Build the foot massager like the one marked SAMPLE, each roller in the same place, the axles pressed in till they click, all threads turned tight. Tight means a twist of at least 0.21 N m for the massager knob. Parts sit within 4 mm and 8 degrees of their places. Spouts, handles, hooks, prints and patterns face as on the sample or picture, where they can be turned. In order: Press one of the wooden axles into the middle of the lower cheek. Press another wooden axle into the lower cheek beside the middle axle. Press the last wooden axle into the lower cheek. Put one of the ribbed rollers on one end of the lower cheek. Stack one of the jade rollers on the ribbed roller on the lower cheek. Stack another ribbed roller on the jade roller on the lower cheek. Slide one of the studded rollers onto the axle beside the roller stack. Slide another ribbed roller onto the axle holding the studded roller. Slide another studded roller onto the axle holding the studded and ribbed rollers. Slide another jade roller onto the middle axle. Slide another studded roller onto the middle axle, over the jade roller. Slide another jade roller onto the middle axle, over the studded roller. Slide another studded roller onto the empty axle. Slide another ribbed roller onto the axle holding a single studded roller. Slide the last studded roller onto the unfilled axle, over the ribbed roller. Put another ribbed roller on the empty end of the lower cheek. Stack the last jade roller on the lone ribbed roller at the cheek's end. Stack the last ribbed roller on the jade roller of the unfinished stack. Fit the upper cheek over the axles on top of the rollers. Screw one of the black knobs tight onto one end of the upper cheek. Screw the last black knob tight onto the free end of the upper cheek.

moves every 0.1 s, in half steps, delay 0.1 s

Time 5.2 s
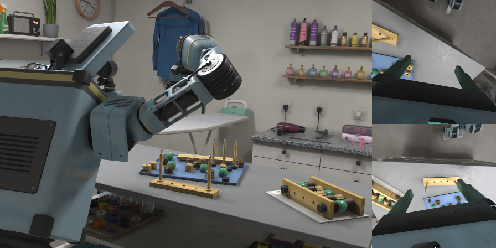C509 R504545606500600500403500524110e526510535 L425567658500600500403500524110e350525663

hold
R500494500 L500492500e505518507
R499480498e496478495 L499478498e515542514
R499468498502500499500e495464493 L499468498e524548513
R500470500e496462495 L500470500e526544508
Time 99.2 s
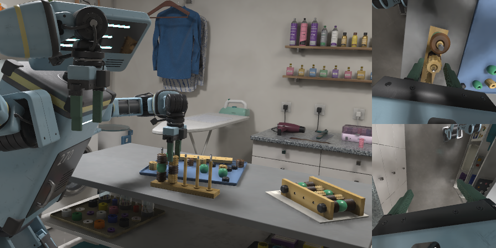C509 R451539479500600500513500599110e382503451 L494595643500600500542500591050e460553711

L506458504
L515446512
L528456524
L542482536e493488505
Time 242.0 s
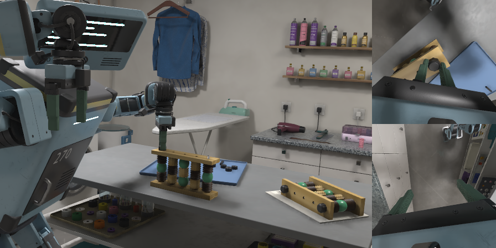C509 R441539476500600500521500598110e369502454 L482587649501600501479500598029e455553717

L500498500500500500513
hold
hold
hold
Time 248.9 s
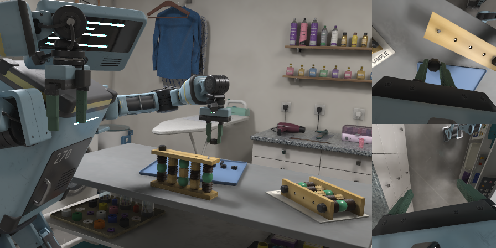C509 R441539476499600500521500598110e370503454 L531576637500600500406500533029e483543692

L480476437e515464465
L486492458
L493506479
L498516494
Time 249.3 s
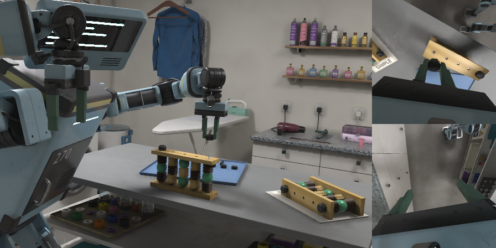C509 R441539476500600500521500598110e369502454 L526570623500600500405500531029e486536685

L502514499
L500512500
L500510500
hold
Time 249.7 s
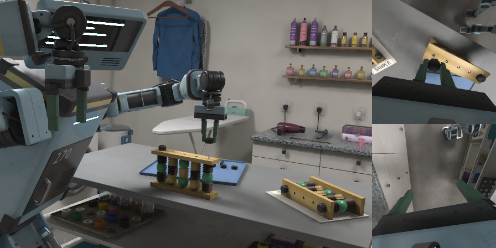C509 R441539476500600500521500598110e369502454 L526573622500600500405500531029e486537685

hold
L500502500
hold
L500500500
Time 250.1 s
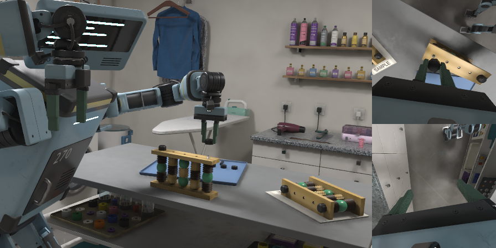C509 R441539476500600500521500598110e369502454 L526574622500600500405500531029e486538685

L500502500
L500512500
L500526500
L502538499
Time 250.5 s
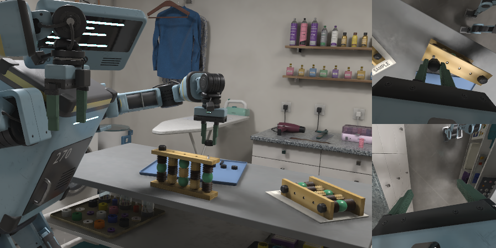C509 R441539476500600500521500598110e369502454 L526576622500600500405500531029e486538685

L502542499
L500534500
L500522500
L500516500
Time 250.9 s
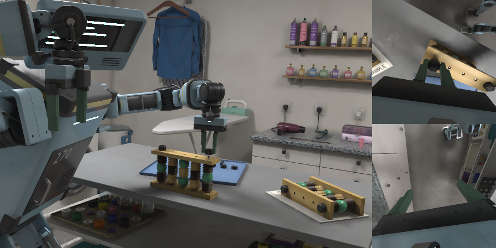C509 R441539476500600500521500598110e369502454 L526583622500600500405500531029e486542686

L500514500
L500508500
hold
L500500500
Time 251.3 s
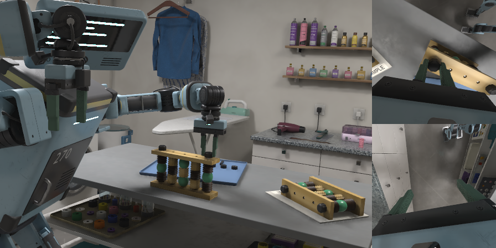C509 R441539476500600500521500598110e369502454 L526586622500600500405500531029e486543686

hold
L500500500500504500500
L500502500500532500500
L500504500500564500500
L500504500502578499500
L500506500500580500500
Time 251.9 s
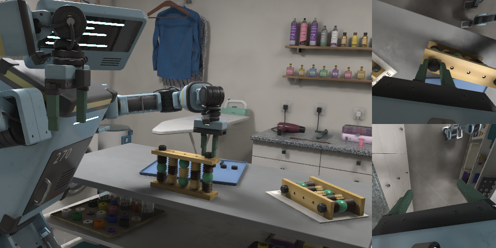C509 R441539476500600500521500598110e369502454 L526586622500600500415500552029e486544686

L500506500500582500500
L500506500502580499500
L500504500500580500500
L500504500500582500500
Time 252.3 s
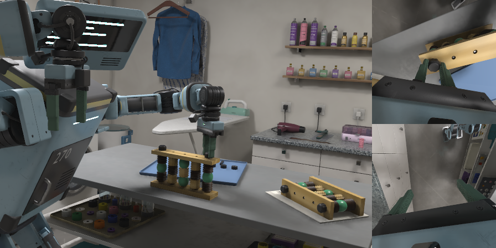C509 R441539476500600500521500598110e369502454 L526586622500600500459500591029e487545686

L502504499499582498500
L502504499499580498500
L501504497499580498500
L501504497499582498500
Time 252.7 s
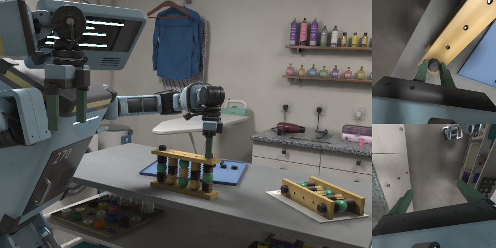C509 R441539476500600500521500598110e369502454 L526586622499600500517500598029e487547686

L501506497499582498500
L501504497499580498500
L501504497497580499500
L501504497497582499500
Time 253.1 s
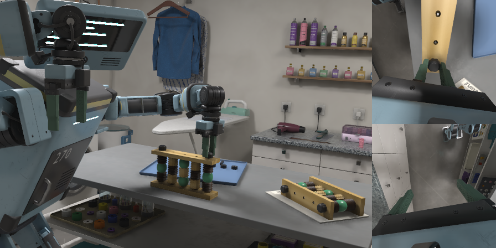C509 R441539476500600500521500598110e369502454 L526586622499600501570500571029e487548685

L501504497497582499500
L501504496497580499500
L499504496497580499500
L499504496497582499500
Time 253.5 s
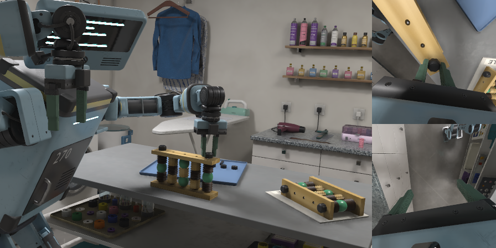C509 R441539476500600500521500598110e369502454 L526586622500600501598500520029e487549685

L499504498497582499500
L499506498497582499500
L499504496497582499500
L499504496497580499500
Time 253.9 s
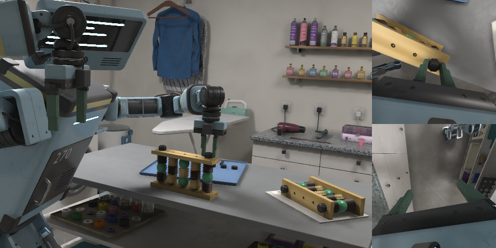C509 R441539476500600500521500598110e369502454 L526586622500600501592501460029e487550685

L499504498498580501500
L497504499496582501500
L497506499496582501500
L497506499498580501500
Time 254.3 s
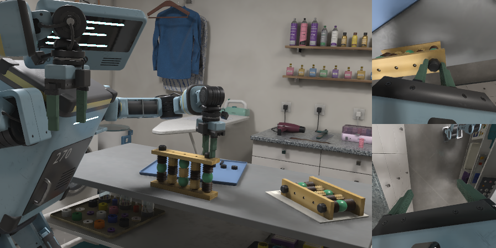C509 R441539476500600500521500598110e369502454 L526586622500600501553501415029e488550685

L497504499498580501500
L497504499498582501500
L497504499498582501500
L498506501498580501500
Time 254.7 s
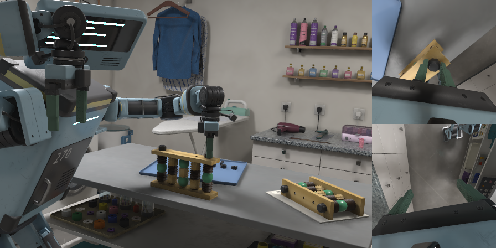C509 R441539476500600500521500598110e369502454 L526586622501600501489501401029e488552684

L498504501498580501500
L498504501499572503500
L498504501499542503500
hold
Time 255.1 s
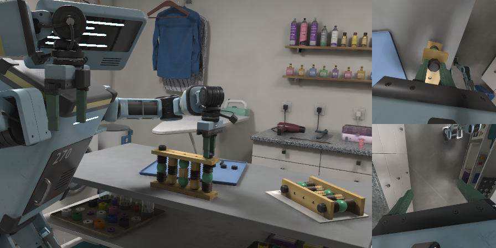C509 R441539476500600500521500598110e369502454 L526586622501600501443501418029e488552684

hold
L498502501499454503510e498482505
L498504501499408503509
L498504501499388503500
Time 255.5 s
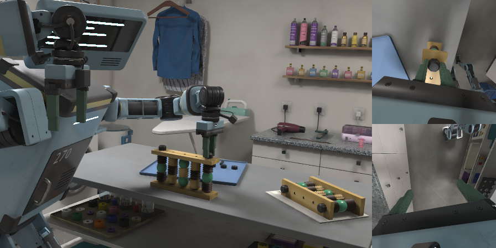C509 R441539476500600500521500598110e369502454 L526586622501600501457501410038e487550685

L498502501499388503500e499498503
L500500500500388500500
L500500500500388500500
L500500500500388500500
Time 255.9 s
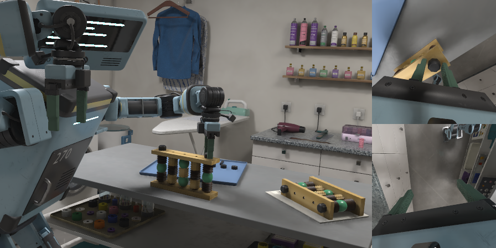C509 R441539476500600500521500598110e369502454 L526587622500600500528500404038e487550685

L500500500501388502500e500496500
L500500500501388502500
L500498500500388500500
L500498500500388500500
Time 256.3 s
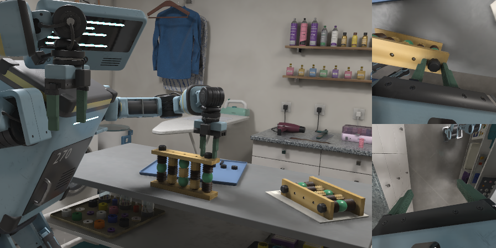C509 R441539476500600500521500598110e369502454 L526587622500600500590500456038e487550685

L500500500500388500500e500496500
L500502500501388502500
L500500500501388502500
L500500500500388500500
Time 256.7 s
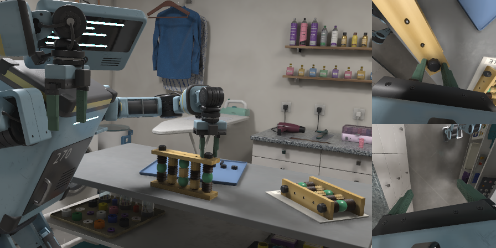C509 R441539476500600500521500598110e369502454 L526587622500600500593500536038e487550685

L500500500500388500500e499496503
L500500500500388500500
L500498500500388500500
L500500500500388500500
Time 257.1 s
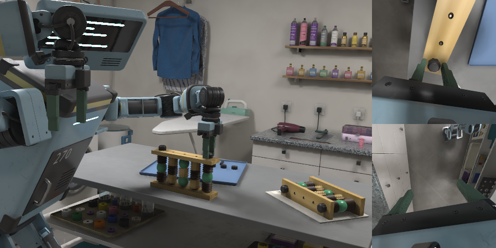C509 R441539476500600500521500598110e369503454 L526587622500600500536500593038e487549685

L500500500498388501500e500496500
L500500500498388501500
L500498500501390502500
L500500500501390502500e500496500
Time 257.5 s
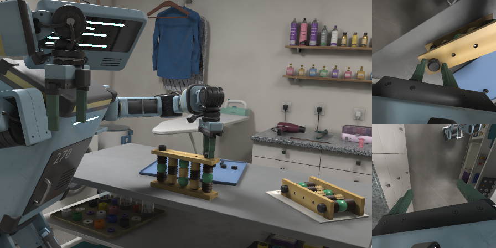C509 R441539476500600500521500598110e369502454 L526586622500600500455500590038e487549685

L500500500500388500500
L500500500500386500500
L500502500500396500500
L500500500500434500500
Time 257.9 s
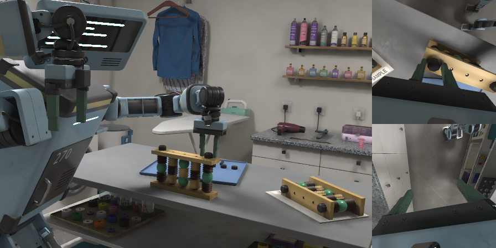C509 R441539476500600500521500598110e369502454 L526586622500600500404500528038e487549685

hold
hold
L500500500500500500500
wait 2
L500500500500500500477
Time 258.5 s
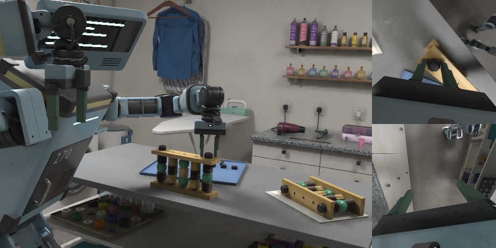C509 R441539476500600500521500598110e369502454 L526586622500600500400500499038e487549685

hold
hold
hold
L500500500500508500500
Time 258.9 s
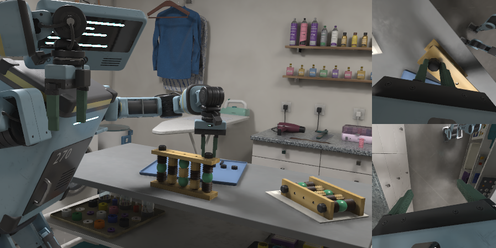C509 R441539476500600500521500598110e369502454 L526586622500600500400500499029e487549685

L500500500500548500500e500494500
L500500500500588500500
L500500500500608500500
L500500500500612500500
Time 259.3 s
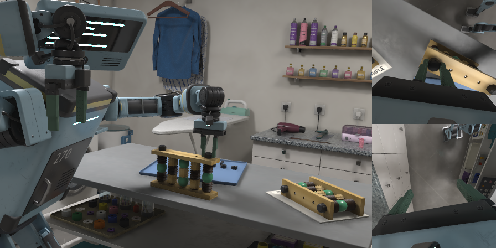C509 R441539476500600500521500598110e369502454 L526586622500600500409500541029e487549685

L500500500500612500500e500498500
L500500500499612498500
L500500500499612498500
L500500500499612498500e500500500
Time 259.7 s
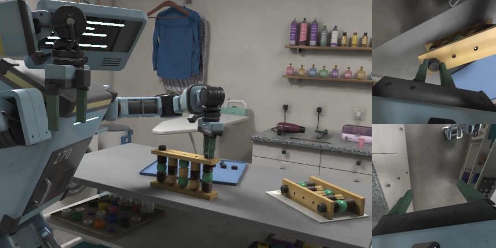C509 R441539476500600500521500598110e369502454 L526586622500600500479499598029e487550685

L500500500499612498500
L500500500499614498500
L500500500497612499500e500498500
L500500500497612499500
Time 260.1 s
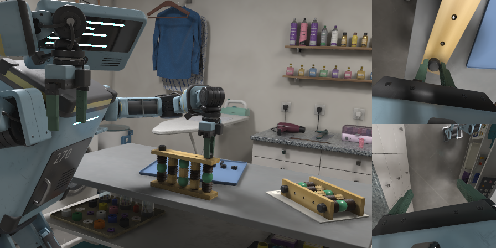C509 R441539476500600500521500598110e369502454 L526586622500600501549500587029e487550685

L500500500497612499500
L500500500497614499500
L500500500497612499500e499498503
L500500500497612499500
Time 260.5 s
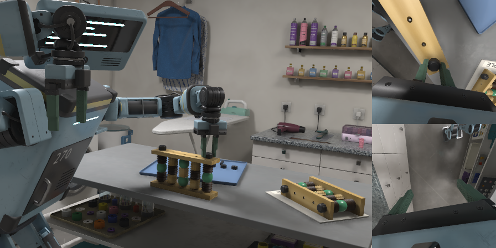C509 R441539476500600500521500598110e369502454 L526586622500600501599500512029e487550685

L500500500497612499500
L500500500498612501500e500500500
L499500498498612501500
L499500498498612501500
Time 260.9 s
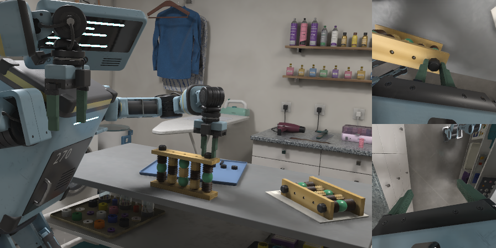C509 R441539476500600500521500598110e369503454 L526587622500600501582500443029e487550685

L500500500498612501500e500498500
L500500500498612501500
L500500500498614501500
L500500500498614501500
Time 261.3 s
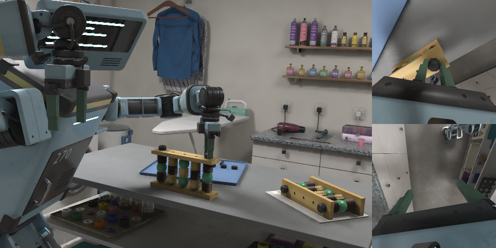C509 R441539476500600500521500598110e369502454 L526587622501600500513500401029e487550685

L499500498500612500500e500498500
L499500498500604500500
L500500500498566501500
L500500500498524501500
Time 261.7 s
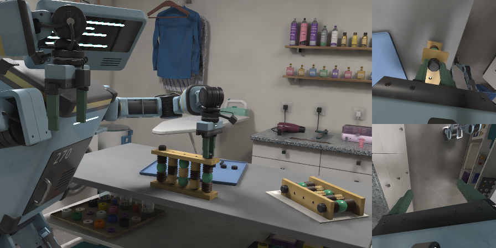C509 R441539476500600500521500598110e369502454 L526587622501600500440501420029e487550685

hold
hold
L500500500501454502510
L500500500499408503500e500496500
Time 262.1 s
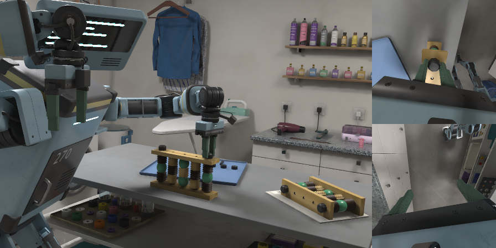C509 R441539476500600500521500598110e369502454 L526587622501600500439501420029e487550685

L500500500498388501500
L500500500500388500500
L500500500501388502500
L500500500501388502500e500496500
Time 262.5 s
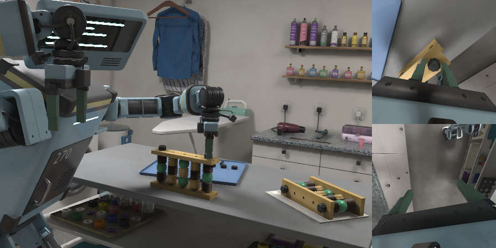C509 R441539476500600500521500598110e369502454 L526587622500600500516500401039e487550685

L500502500500388500500
L500500500500388500500
L500500500500388500500
L500500500501388502500e500496500
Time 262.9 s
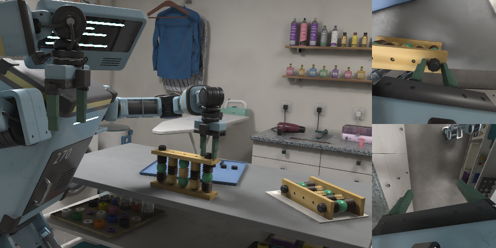C509 R441539476500600500521500598110e369502454 L526587622500600500589500454039e487550685

L500500500501388502500
L500498500500388500500
L500500500500388500500
L500500500500386500500e500496500
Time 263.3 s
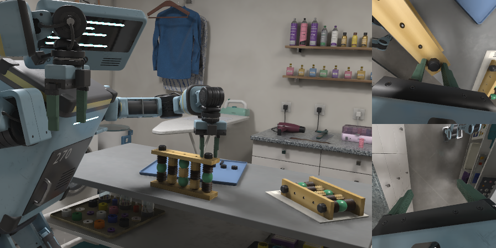C509 R441539476500600500521500598110e369502454 L526587622500600500597500525039e487550685

L500500500501388502500
L500500500500388500500
L500500500500388500500
L500500500500388500500e499496503
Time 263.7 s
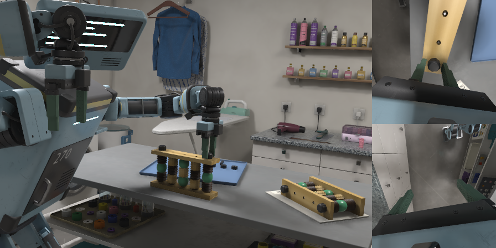C509 R441539476500600500521500598110e369502454 L526587622500600500547500588039e487550685

L500500500499388503500
L500500500500388500500
L500500500500388500500
L500500500500388500500e500496500
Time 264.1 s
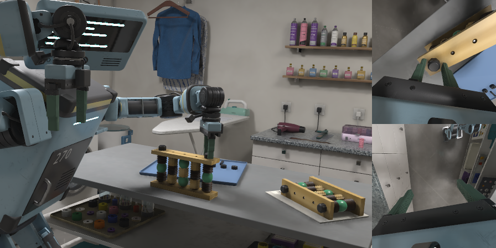C509 R441539476500600500521500598110e369503454 L526587622500600500466500594039e487550685

L500500500500388500500
L500500500500388500500
L500500500499388503500
L500500500498396501500e500494500
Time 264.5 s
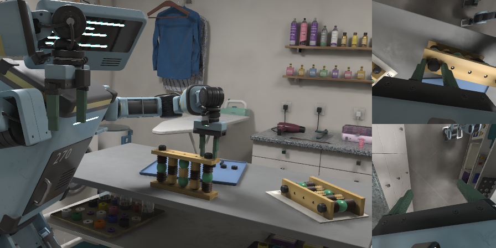C509 R441539476500600500521500598110e369502454 L526587622500600500408500539039e487550685

L500500500500434500500
L500500500500474500500
hold
hold
